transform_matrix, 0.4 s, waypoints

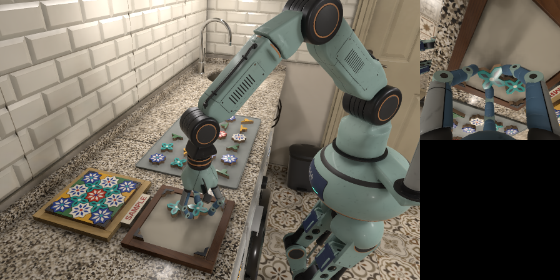R 501 230 44, 0 0 -100, 96 -29 0, 48, tips 0 -32 146, 27 16 146, -28 15 146. Base. Camera 485 795 596, -1 -86 -51, -100 0 3
matrix: 0.289 0.957 -0.005 0.501 0.957 -0.289 -0.004 0.230 -0.005 -0.003 -1.000 0.044; gripper: 0.048; thumb: 0.000 -0.032 0.146; index: 0.027 0.016 0.146; middle: -0.028 0.015 0.146
base: 0.000 0.000 0.000

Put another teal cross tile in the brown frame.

matrix: 0.289 0.957 -0.005 0.501 0.957 -0.289 -0.004 0.229 -0.005 -0.003 -1.000 0.034; gripper: 0.033; thumb: 0.000 -0.024 0.144; index: 0.017 0.010 0.142; middle: -0.018 0.008 0.143
